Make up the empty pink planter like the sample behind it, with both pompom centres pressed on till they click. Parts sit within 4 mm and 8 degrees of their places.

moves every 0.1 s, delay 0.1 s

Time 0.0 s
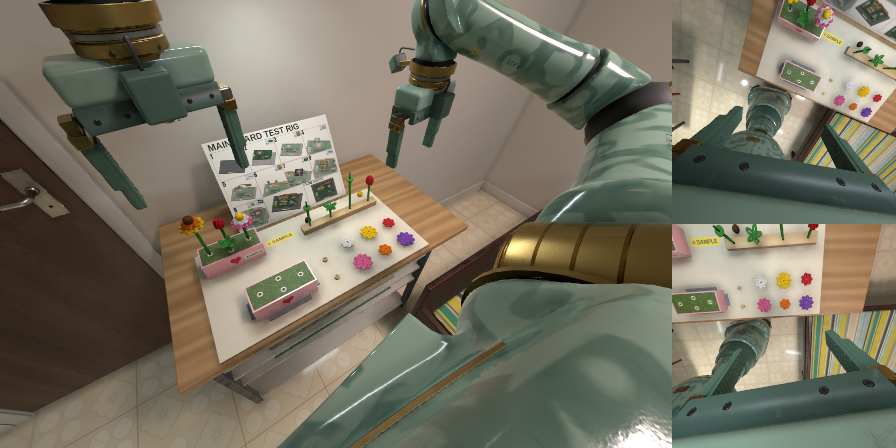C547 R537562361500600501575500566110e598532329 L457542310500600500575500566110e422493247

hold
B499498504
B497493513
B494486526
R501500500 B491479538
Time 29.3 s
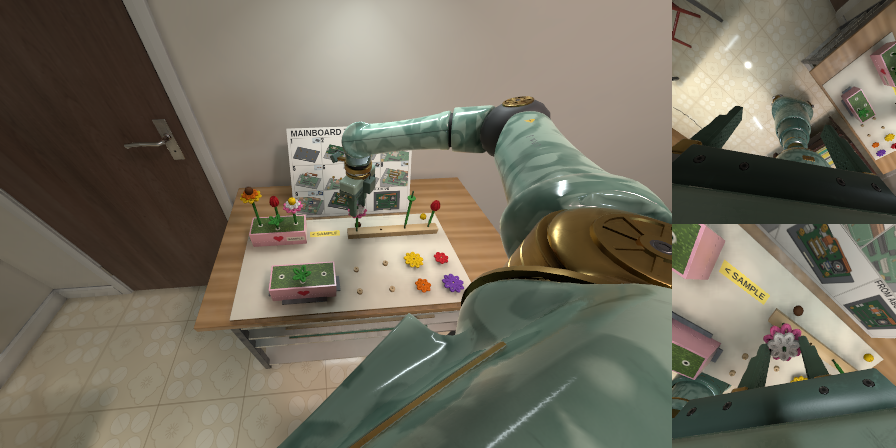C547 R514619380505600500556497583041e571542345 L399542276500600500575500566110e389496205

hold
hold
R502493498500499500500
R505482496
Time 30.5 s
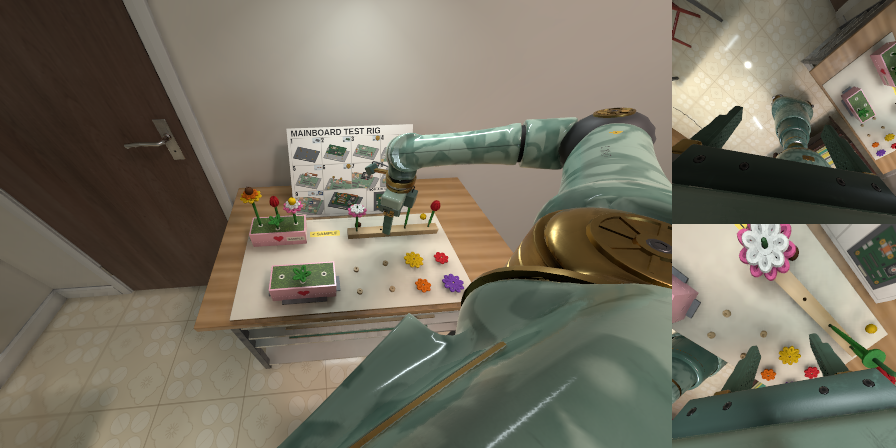C547 R541621364502600500548499588069e599541328 L399542276500600500575499566110e389496205

R534522478500496501500
R531526480500497501500
R524528484500498501500e509502487
R516528490500498500500e502503496
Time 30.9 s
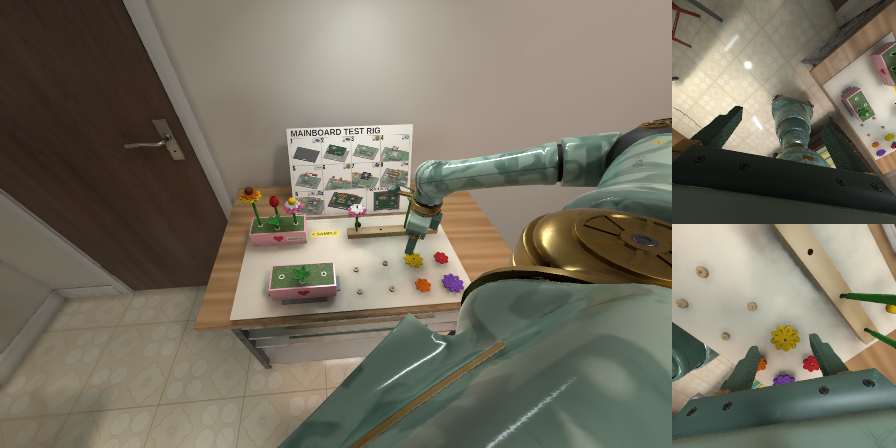C547 R553630356500600500544500590069e606540321 L399542276500600500575499566110e389496205

R508523495500498500500e497503503
R503517498e495502505
R501511499
R500505500
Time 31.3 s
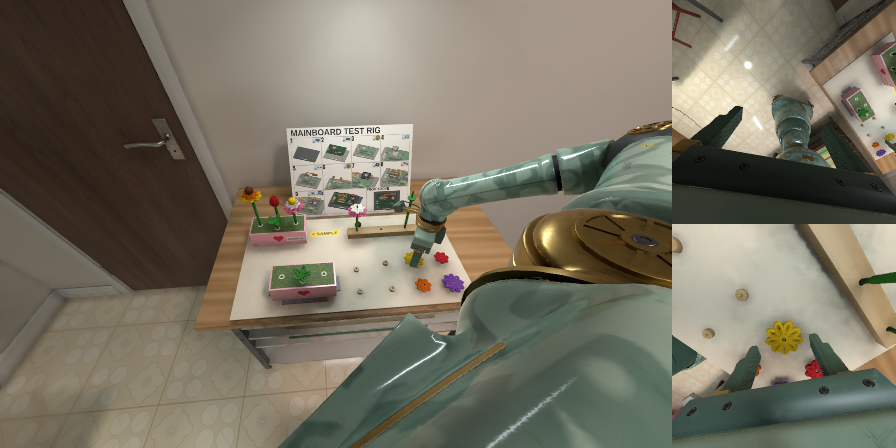C547 R557640354500600500542500591069e605541322 L399542276500600500575500566110e389496205

hold
hold
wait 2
R500507500500500501500
R500513500
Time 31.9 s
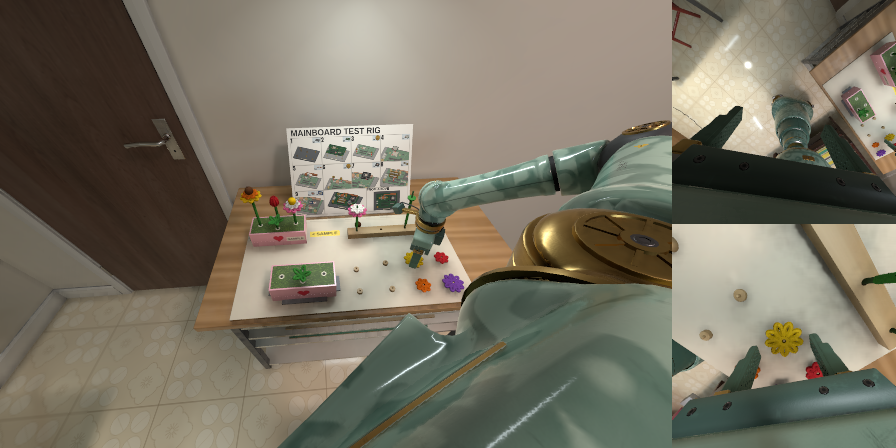C547 R557640354500600500542500591069e605541322 L399542276500600500575500566110e389496205

R500512500501500501500
R499508500
R500504499
hold
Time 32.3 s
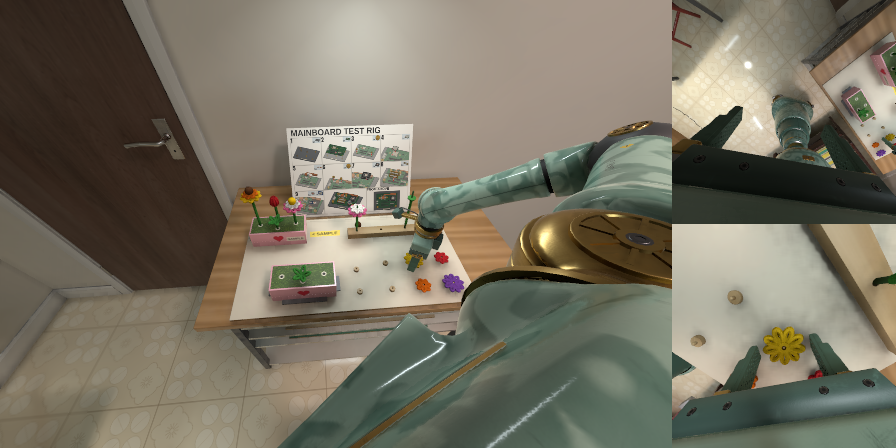C547 R556645354499600501542500591069e603542324 L399542276500600500575500566110e389496205

R500500500
R500500500500500500481
hold
hold
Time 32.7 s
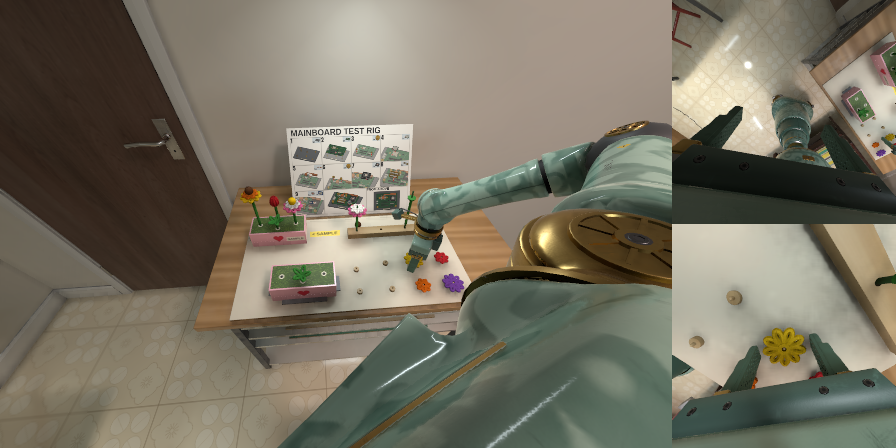C547 R556646354499600501542500591055e603542324 L399542276500600500575500566110e389496205

hold
R500498500
R500491500500500500494
R500480500
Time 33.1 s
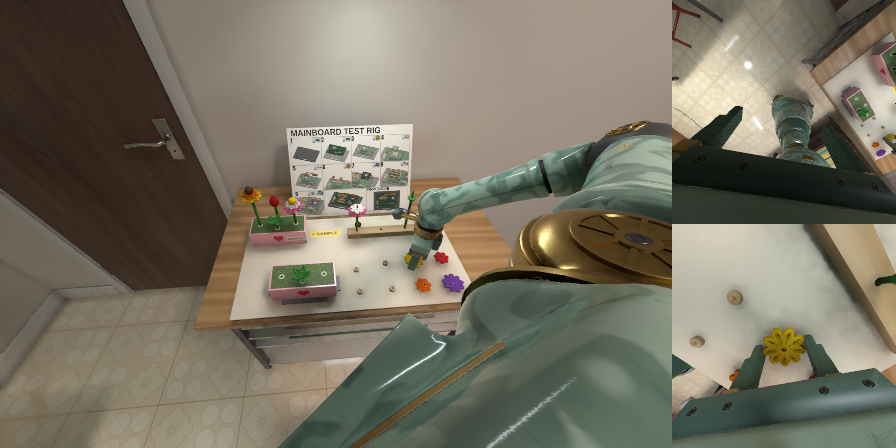C547 R556644354499600501542500591055e603542323 L399542276500600500575500566110e389496204

R498464501
R496452503499501499500
R492448508499501498500
R489448514499500498500e502499498
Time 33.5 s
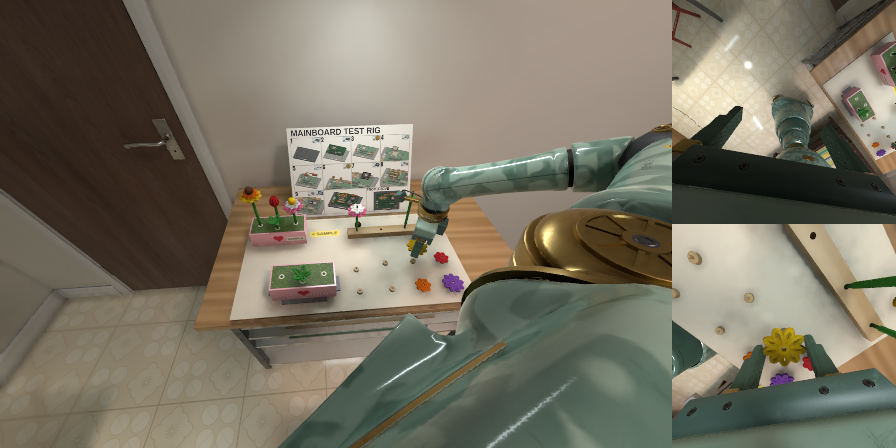C547 R555626356500600501543500590055e608539318 L399542276500600500575500566110e389496205

R488451522e495501506
R489455529499500498500e490500513
R490458535
R492461540500500498500
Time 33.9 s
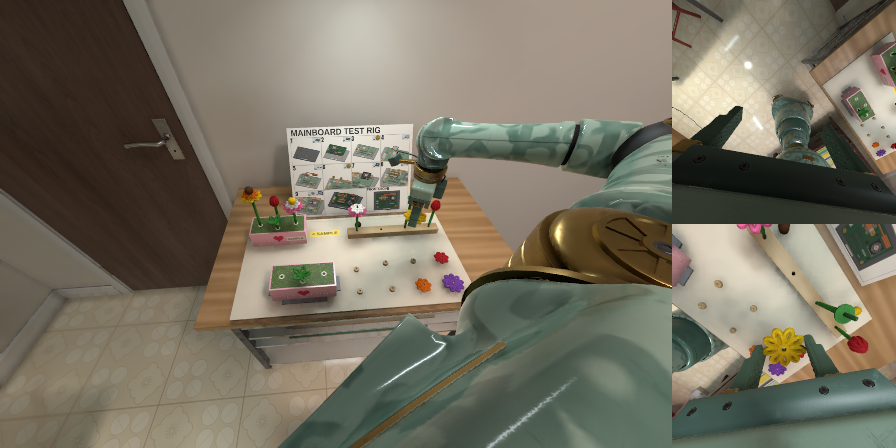C547 R551607366502600500543500590055e606539320 L399541276500600500575500566110e389496205

R495466544
R497474545
R499490535501500499500
R501506523501500498500
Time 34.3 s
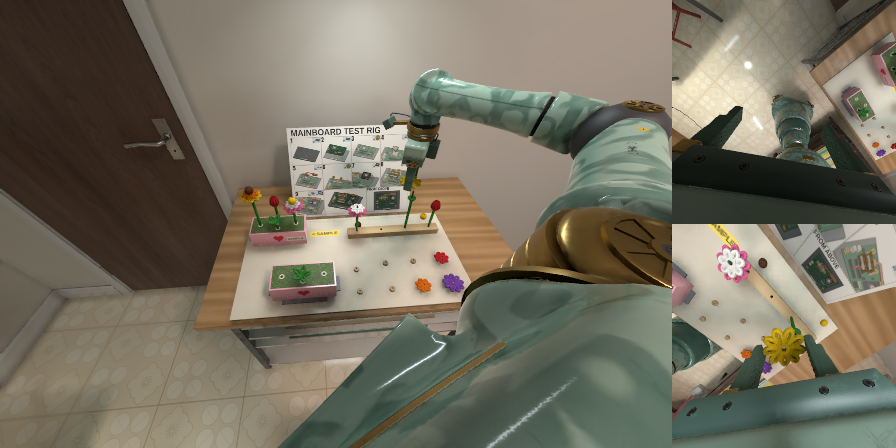C547 R548595385503600499542500591055e595538331 L399542276500600500575500566110e389496204

R501513511
R501512503
R501508500
R500504499
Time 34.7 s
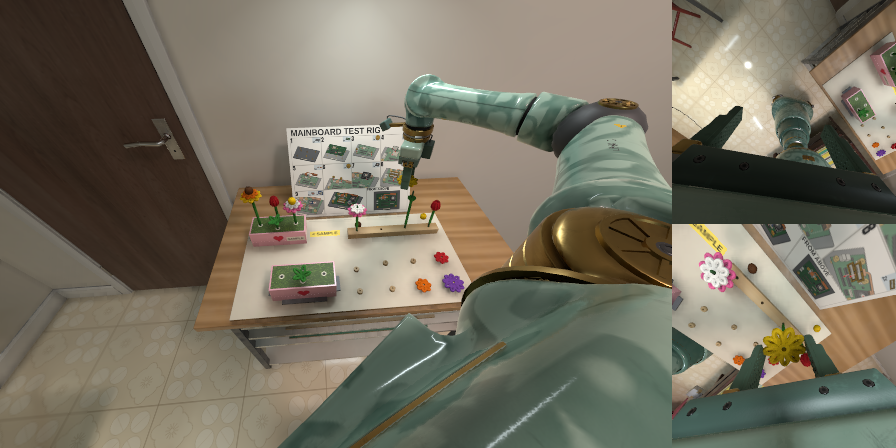C547 R549600389504600500543499590055e593539333 L399542276500600500575500566110e389496205

hold
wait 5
R501500500
R502501498
R504502497
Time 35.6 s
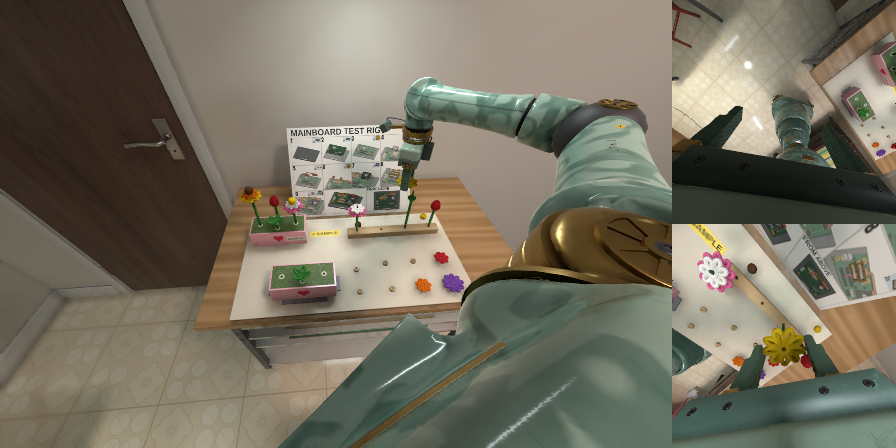C547 R549600388504600500543498590055e593539333 L399542276500600500575500566110e389496205

R504502497499499500500
R504502497
R504502496
R505502496
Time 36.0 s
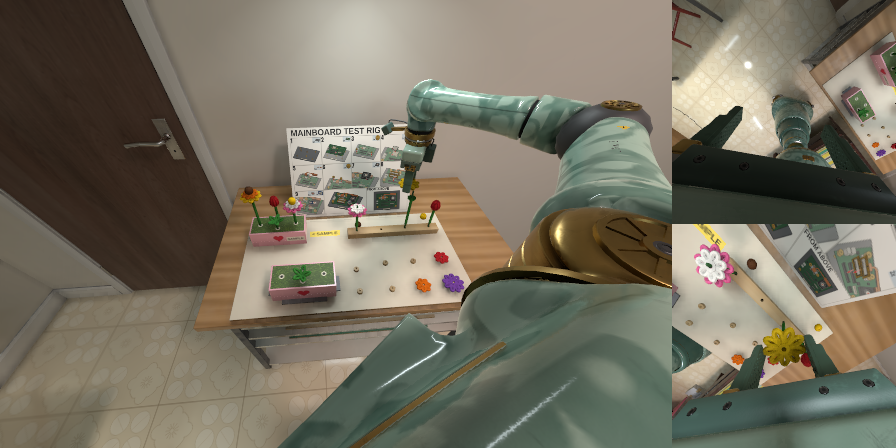C547 R551601387504600499542499591055e595539332 L399542276500600500575500566110e389496205

R505502497
R504502497499500500500
R504502496
R504502496
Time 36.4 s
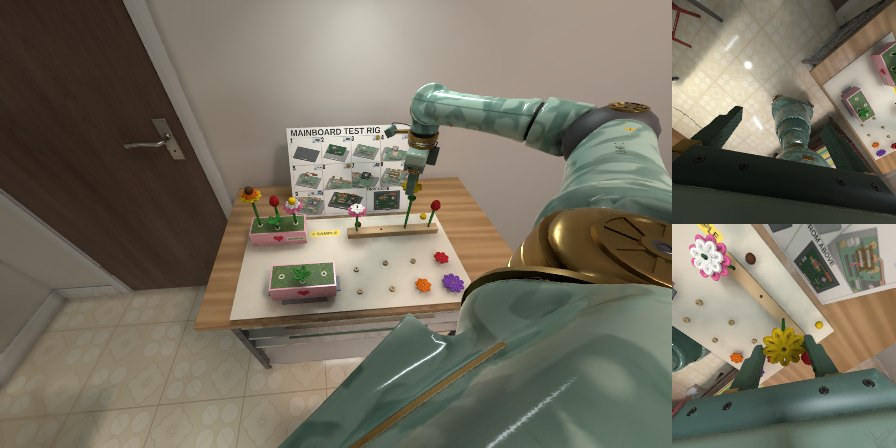C547 R552602386504600498542500591055e596539331 L399542276500600500575500566110e389496205

R503503497
R502504499
R501505500
R501505500
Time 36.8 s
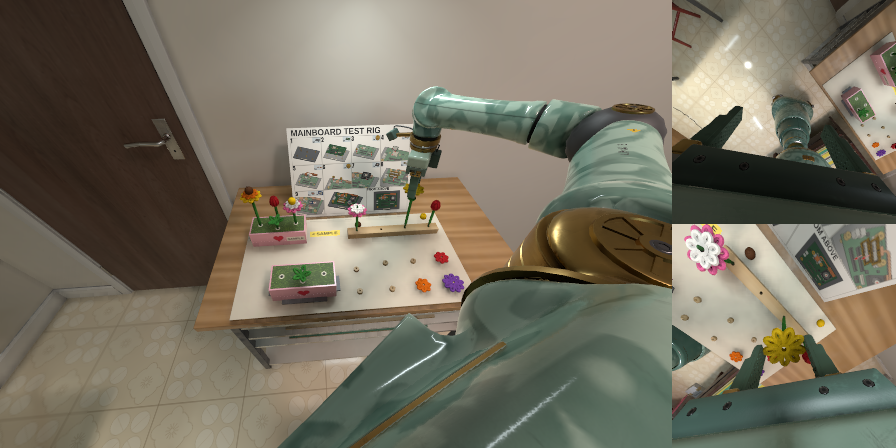C547 R553604385504600498542500591055e597539330 L399542276500600500575500566110e389496205

R501505499
R500505499
R500505499
R500505500
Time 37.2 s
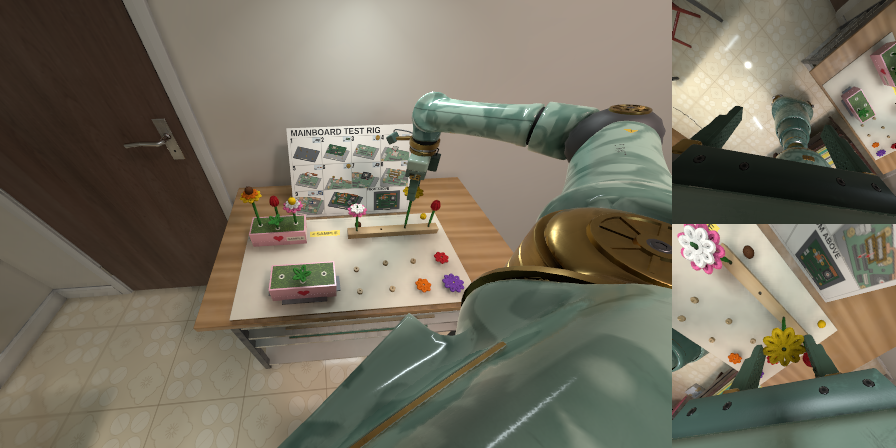C547 R554607385504600498542500591055e597540330 L399542276500600500575500566110e389496205

R500505500
R501505499
R501505499
R500505499
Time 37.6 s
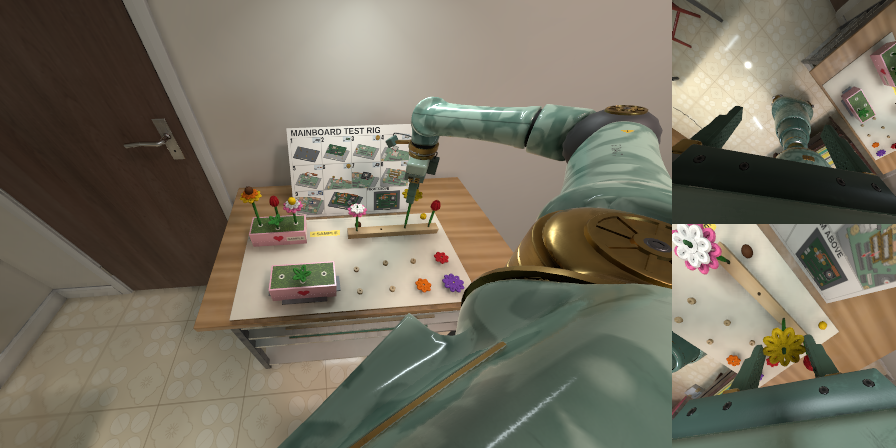C547 R554609385505600498542500591055e596540330 L399542276500600500575500566110e389496205

R500503500
hold
hold
R500500499500500500518
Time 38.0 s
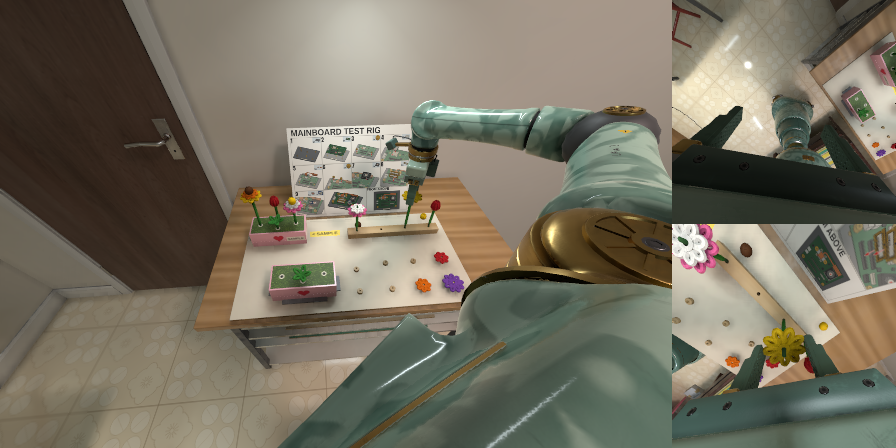C547 R554610385504600498542500591055e596540331 L399542276500600500575500566110e389496205

hold
hold
hold
R500498500
R501488499
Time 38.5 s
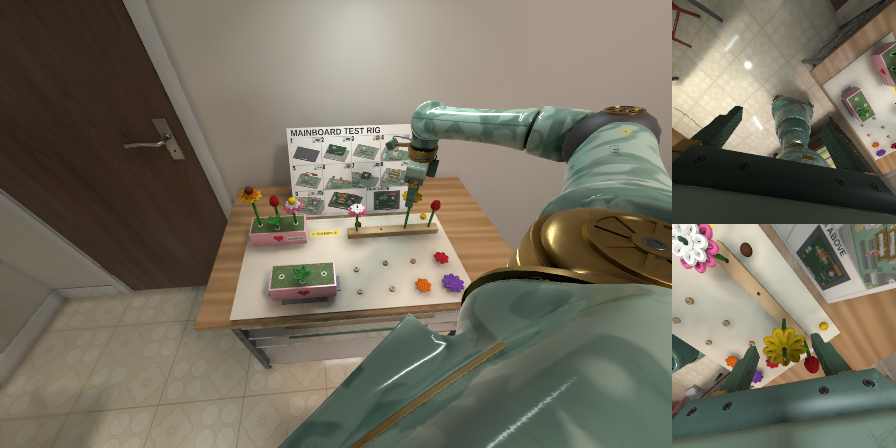C547 R554610385504600498542500591073e596540331 L399542276500600500575500566110e389496205

R501476496500501500481
R506478482500502501500
R511488466500502501500
R512500457500503501500
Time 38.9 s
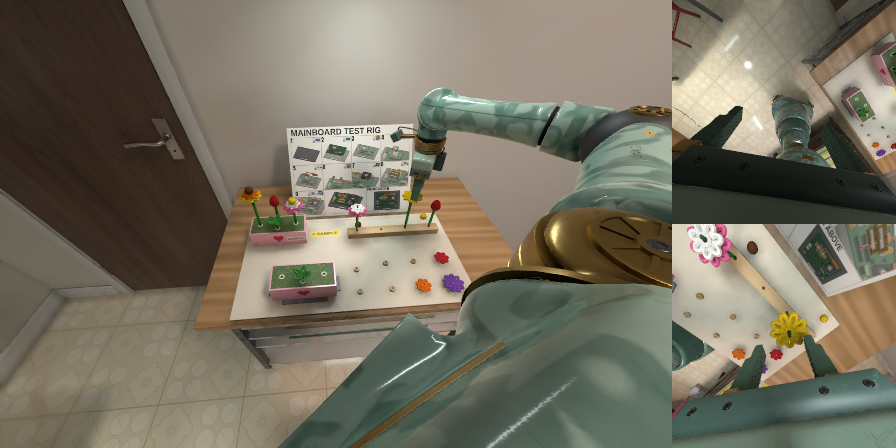C547 R556602377504600498544500590054e603539324 L399542276500600500575500566110e390496204

R510510455500503501500e525501471
R507517456500503501500e522504472
R504520456500503501500
R503522457500503501500
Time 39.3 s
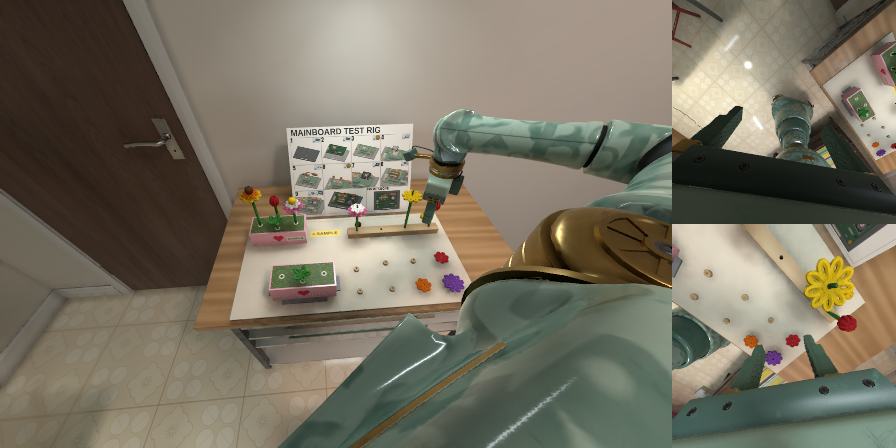C547 R560609358502600500548499588054e612539312 L399542276500600500575500566110e389496205

R502524459499503501500
R499527461499503501500
R497530463500503501500
R497533468500503501500e501504497
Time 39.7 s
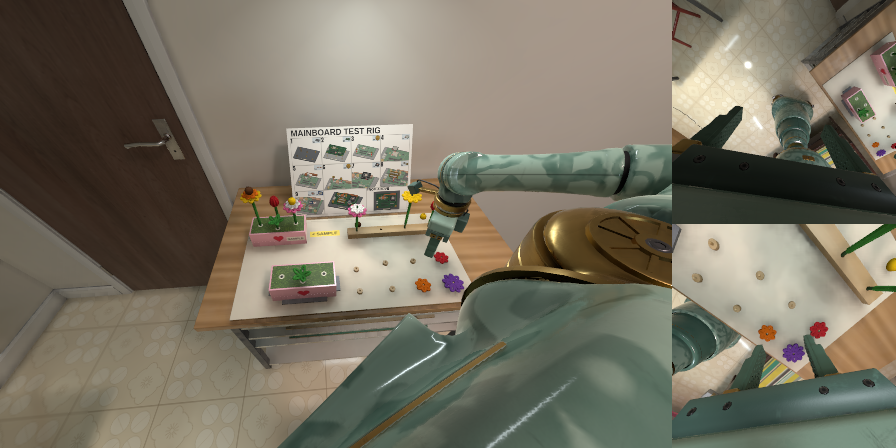C547 R560621341501600500552500585054e616538306 L399542276500600500575500566110e389496205

R497536473500503501500e498505504
R497534483e496504510
R498529491500501501500e493502514
R499522497e493499514
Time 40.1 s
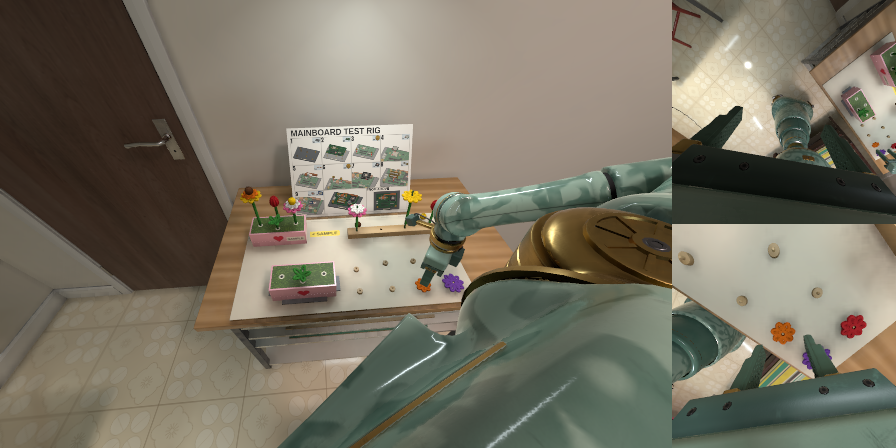C547 R558636334500600500555500584054e614540310 L399542276500600500575500566110e389496205

R500515498e493499512
R501508499e495499507
R501503500e497498503
hold
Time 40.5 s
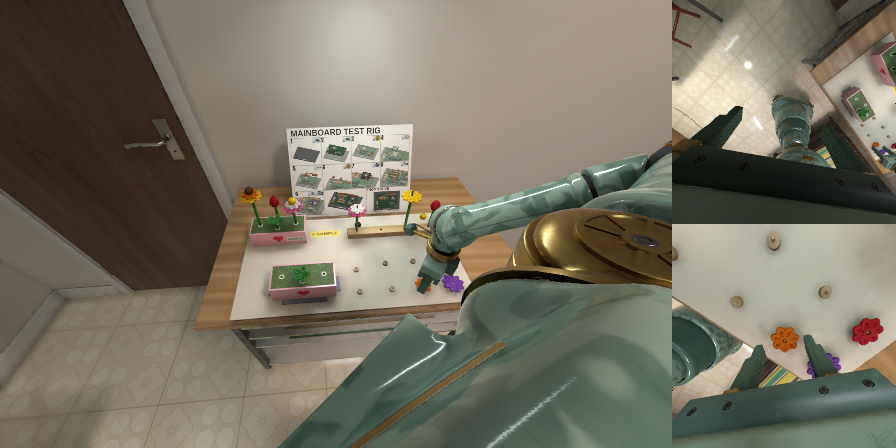C547 R558641333500600499555501584054e611540313 L399542276500600500575500566110e389496205

hold
R500500500
hold
R500500500501501500500
R501505500
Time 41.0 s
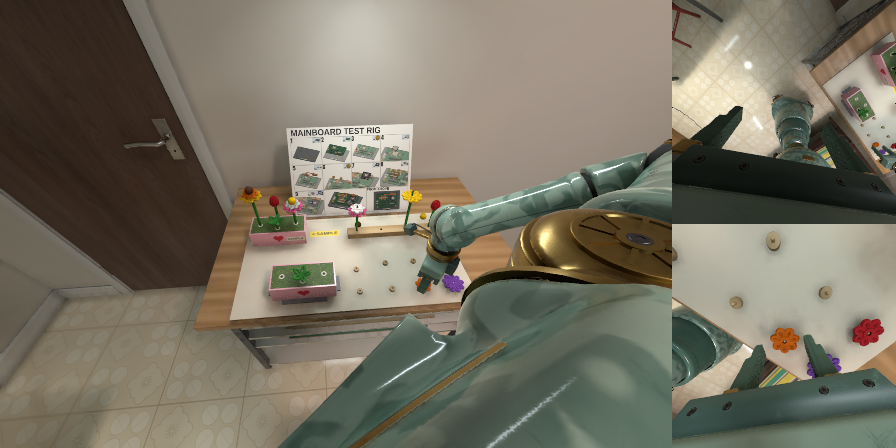C547 R558641333500600500555500583054e611540313 L399542276500600500575500566110e389496205

R501511500501501501500e494500508
R501512500e495500509
R500508500e496502507
R500504500e498501503
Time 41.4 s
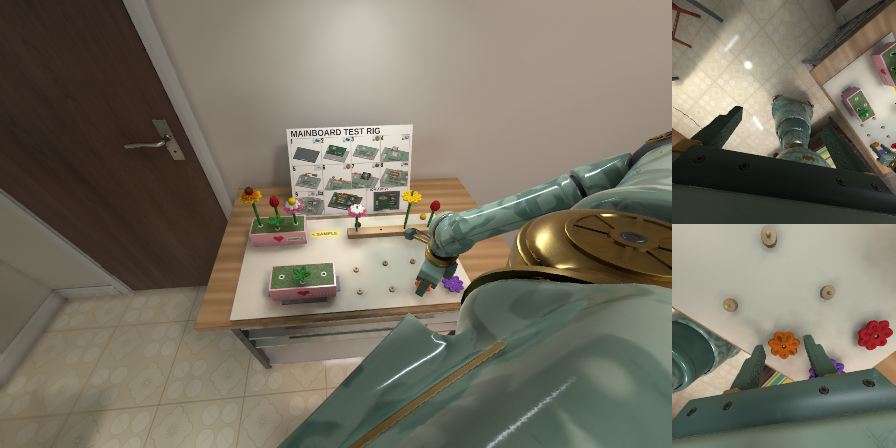C547 R558645333499600501556500583054e609540316 L399542276500600500575500566110e389496205

hold
hold
R500499500500500500482
hold
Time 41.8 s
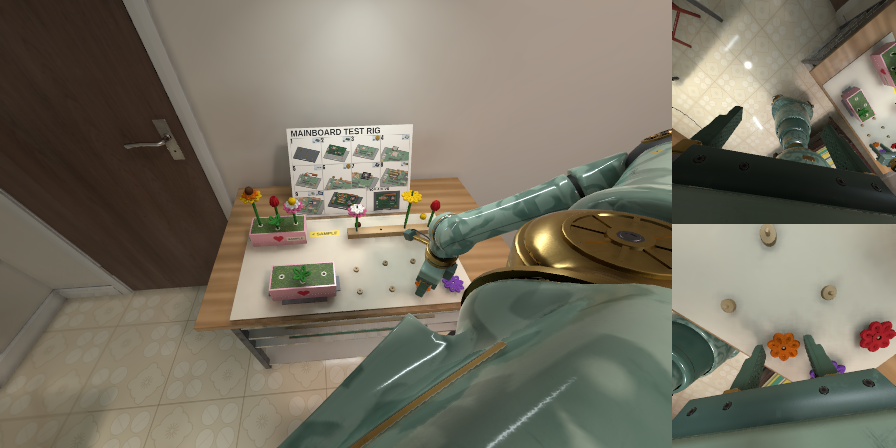C547 R558646333499600501556500583049e609540317 L399542276500600500575500566110e389496205

hold
hold
hold
R500492499500500500494
R500481500
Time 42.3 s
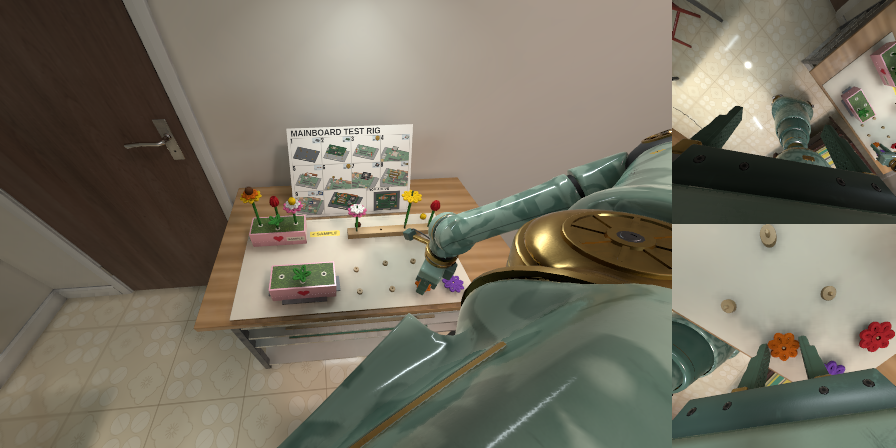C547 R558644333499600501556500583041e610540316 L399542276500600500575500566110e389496205

R500467506
R498457514500500499500
R496455524
R495457531499500499500
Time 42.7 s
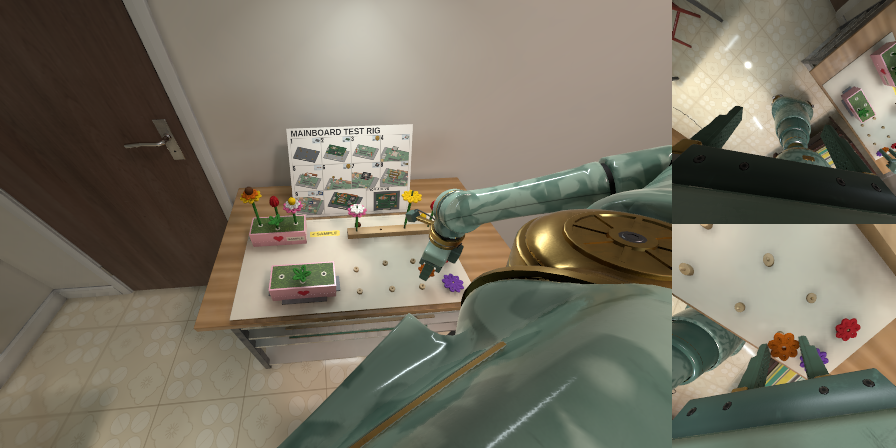C547 R558630338499600501556499583041e613537310 L399542276500600500575500566110e389496205

R495461537499500498500e496502507
R494464541e491505514
R493466543
R493468544500500499500
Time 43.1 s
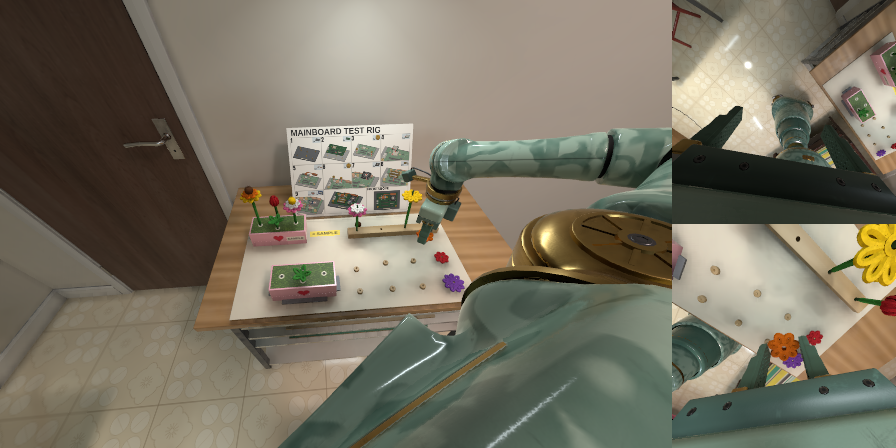C547 R555610356501600500556500583041e611536314 L399541276500600500575500566110e390495204

R493470546499500499500
R493472547
R493475547500499498500
R493478547
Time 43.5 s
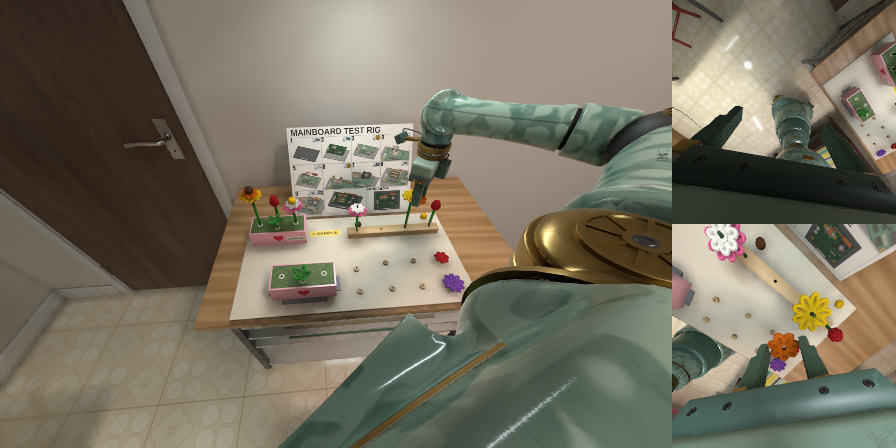C547 R552598376502600498555500583041e602538325 L399541276500600500575500566110e389495204

R494489539
R496501527
R499509514501500499500
R500511505
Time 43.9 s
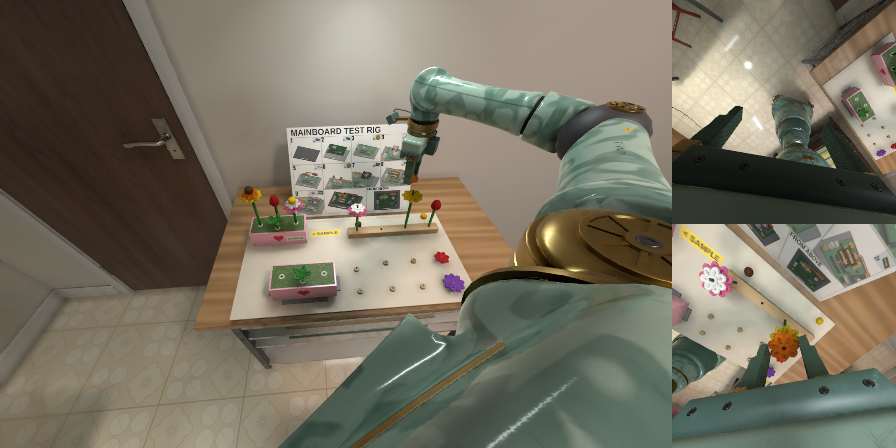C547 R550596388503600498555500583041e594539332 L399541276500600500575500566110e390495204

R500508500
R501504499
hold
hold
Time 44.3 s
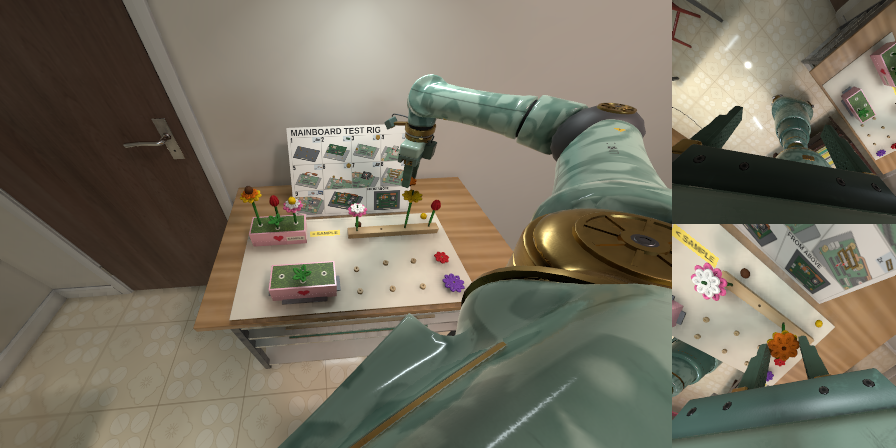C547 R550599389504600498555499583041e593540333 L399541276500600500575500566110e389495204

R500500500
hold
R500500499
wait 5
R501500498
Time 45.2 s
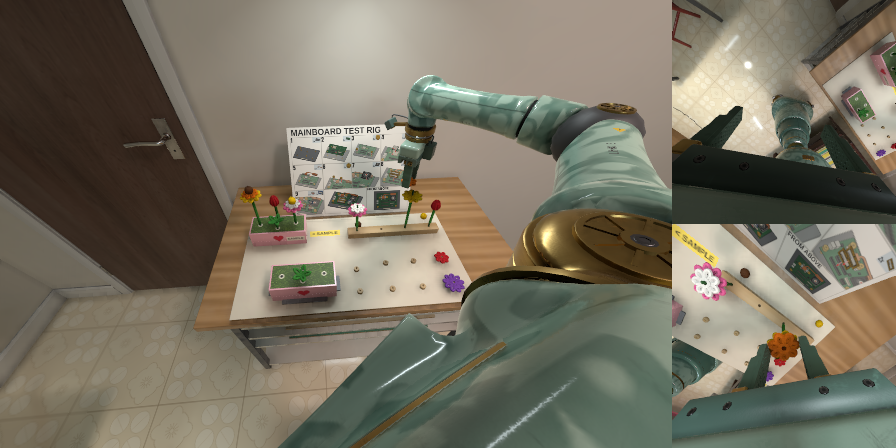C547 R550600389504600498555499583041e593540333 L399541276500600500575500566110e390495204

R503501497
R504502496
R504502495
R503502495499501499500
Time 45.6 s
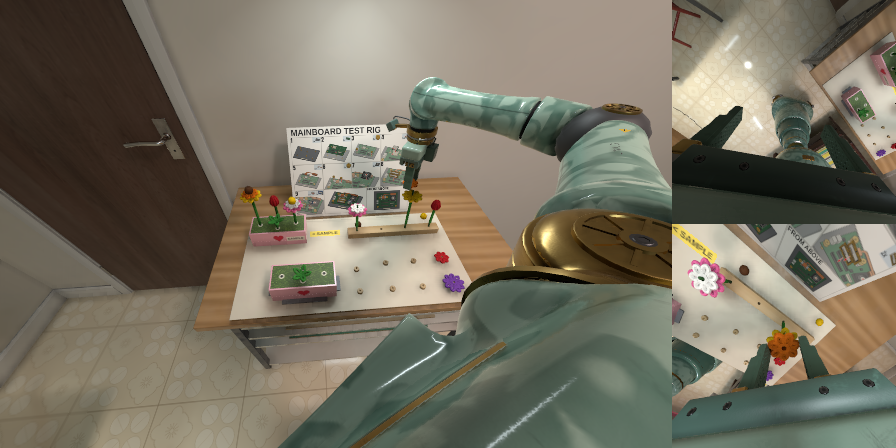C547 R551600387504600498555499583041e595540332 L399541276500600500575500566110e390495204

R503502496
R504502496
R504502496
R504502495
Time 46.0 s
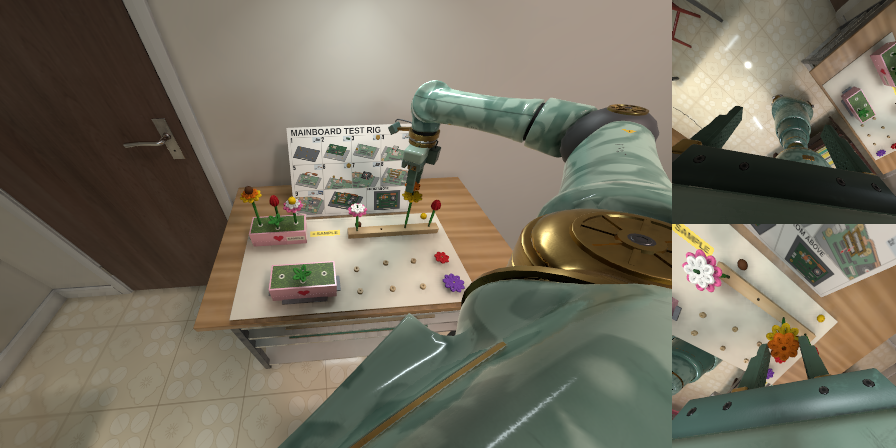C547 R553602386504600498556500583041e596540331 L399541276500600500575500566110e390495204

R503503496
R501504499
R500505500
R500505500
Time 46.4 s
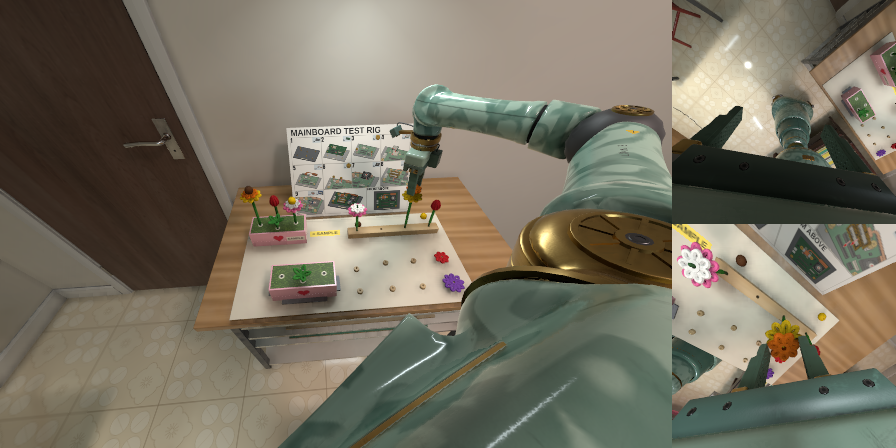C547 R553603385505600497556500583041e597540330 L399541276500600500575500566110e390495205

R501505499
R501505499
R500505500
R500505500
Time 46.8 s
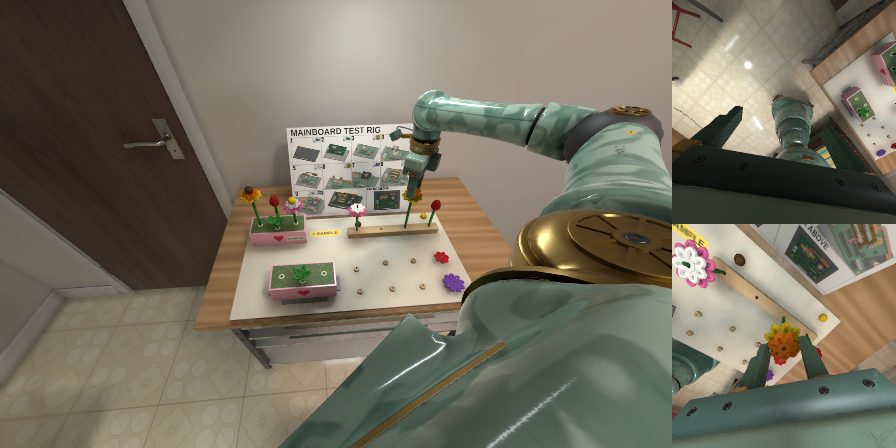C547 R554606385504600497556500583041e597540330 L399541276500600500575500566110e389495205

R500505499
hold
hold
hold
R501500500500500500518
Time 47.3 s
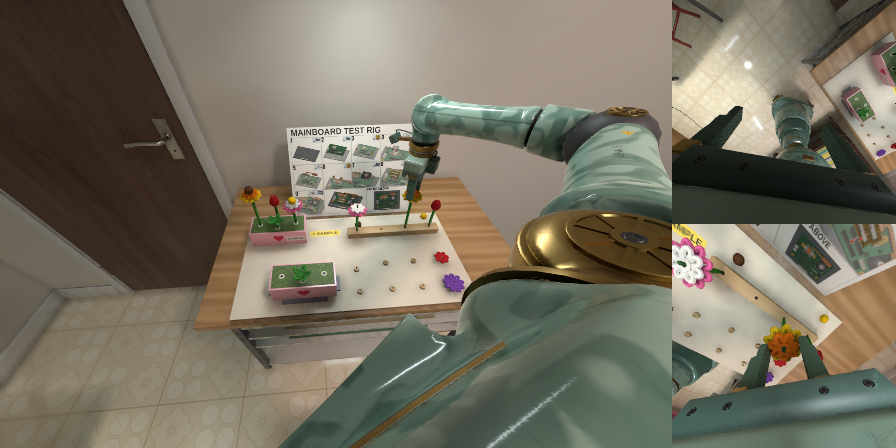C547 R554607385504600498556500583041e597540330 L399541276500600500575500566110e390495205

hold
hold
hold
R500495500
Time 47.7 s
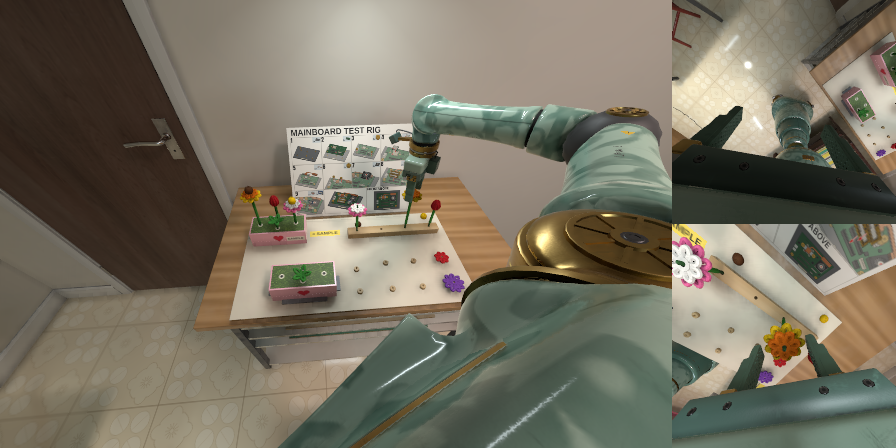C547 R554607385504600498556500583059e597540330 L399541276500600500575500566110e389495204

R502484500
R508477500501499500484
R520484500
R529496500501499500500
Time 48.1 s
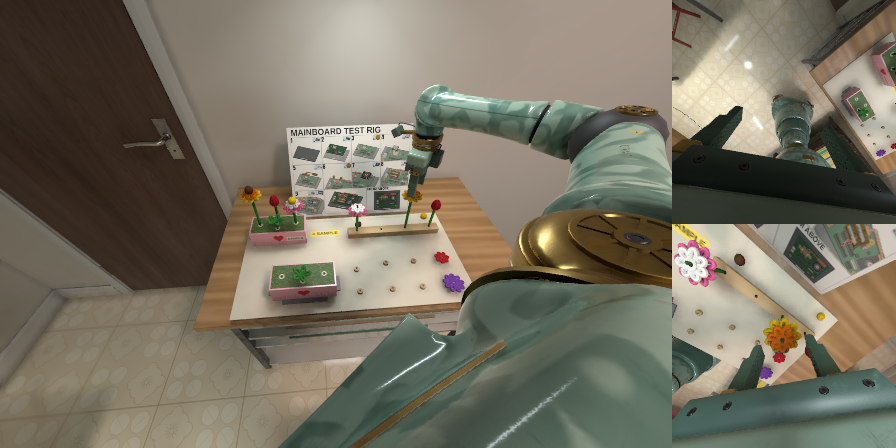C547 R556601385504600499555499583043e599539328 L399541276500600500575500566110e390495204

R534505500
R532511500502500500500
R526516500
R519518500501499500500
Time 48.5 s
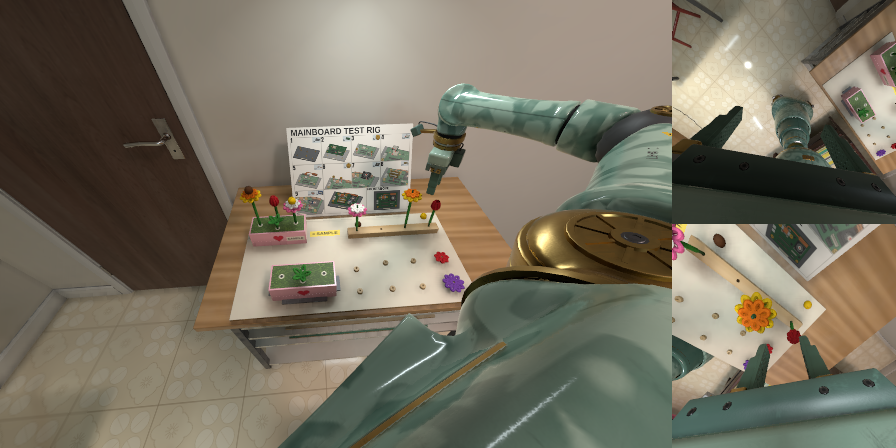C547 R569603385504600500555497584043e604537323 L399541276500600500575500566110e389495204

R510516500
R503512500
R500507499
R500503499
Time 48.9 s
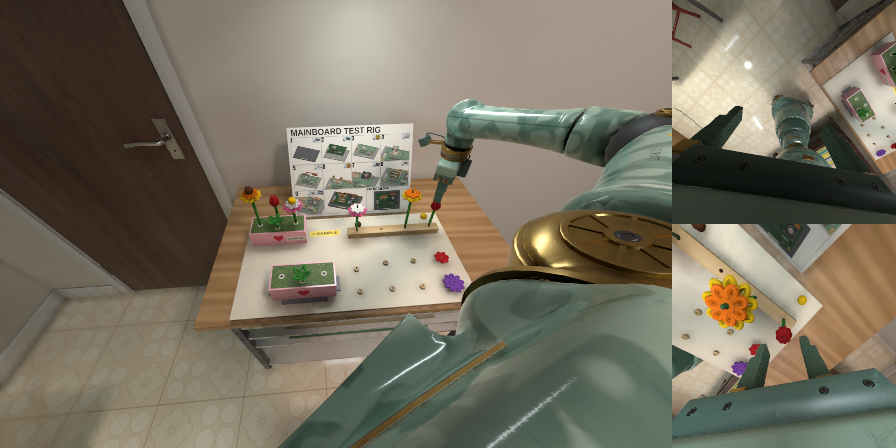C547 R574611386504600501554497584043e604538322 L399541276500600500575500566110e389495204

hold
hold
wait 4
R500498500
hold
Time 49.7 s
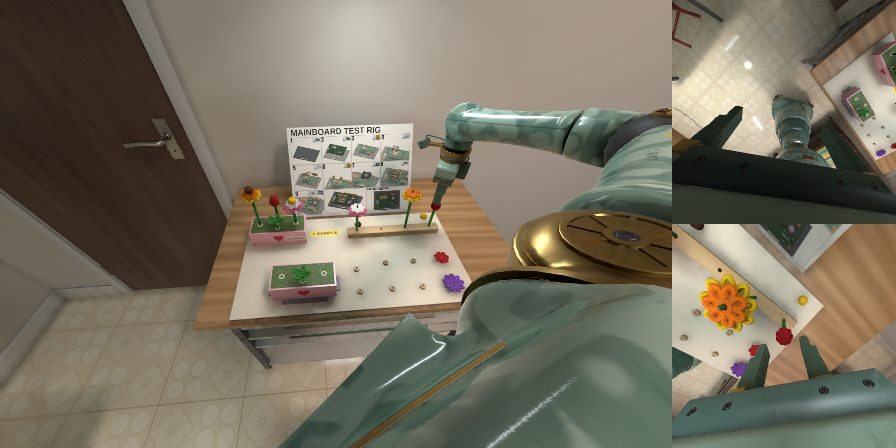C547 R574611385504600501554497584043e604538323 L399541276500600500575500566110e390495204

R500499499
R500500499
R500502500500501500500
R500508500499502501500
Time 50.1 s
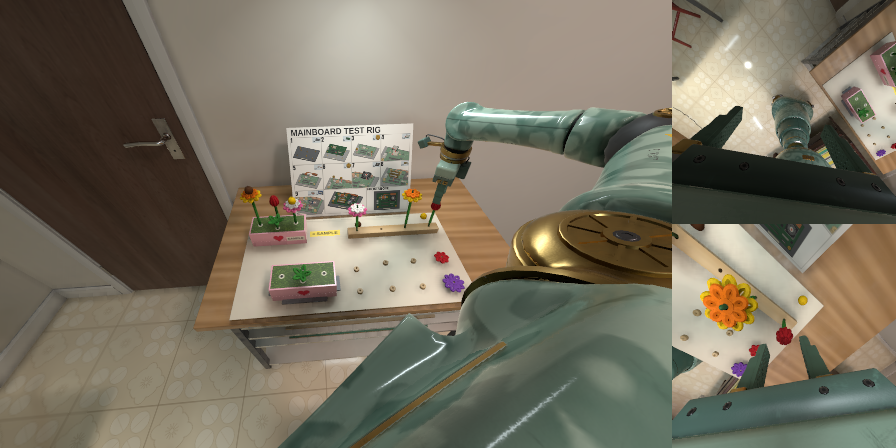C547 R574611386504600501555497584043e604538323 L399541276500600500575500566110e389495205

R501515500499502501500
R502522500
R502524500500501500500
R501514500
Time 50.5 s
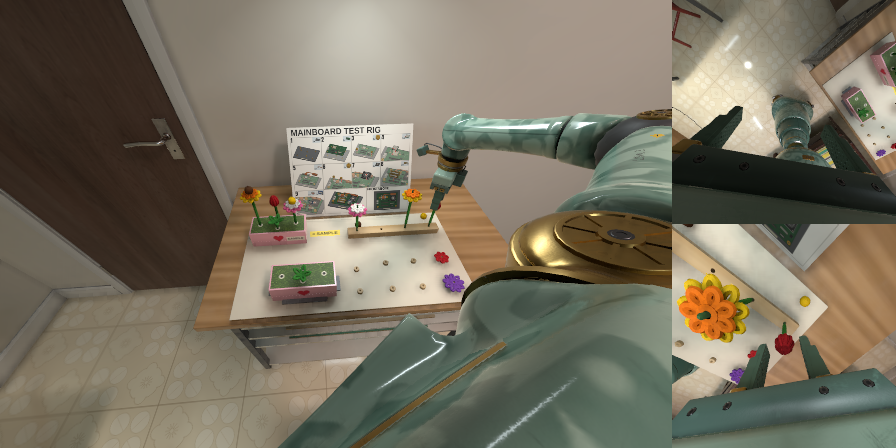C547 R574619386504600500556498583043e603539324 L399541276500600500575500566110e390495204

R500504499
hold
hold
R500499500500500500480
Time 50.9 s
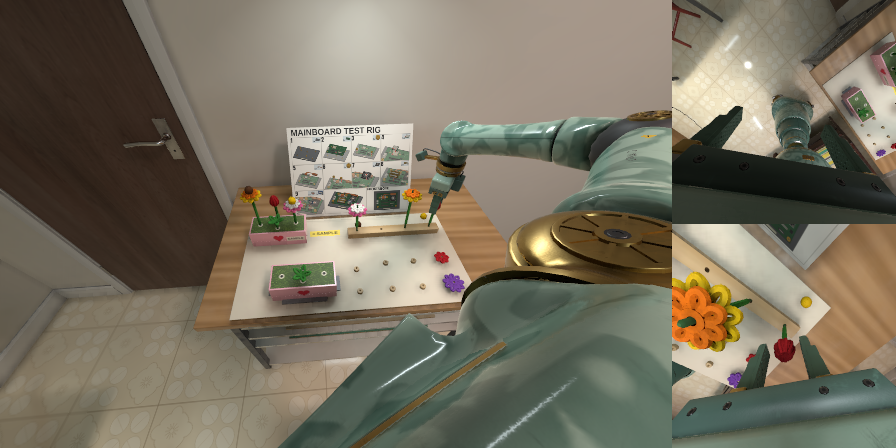C547 R574621386503600500557498582043e602539325 L399541276500600500575500566110e389495205

hold
hold
hold
hold
R500493500
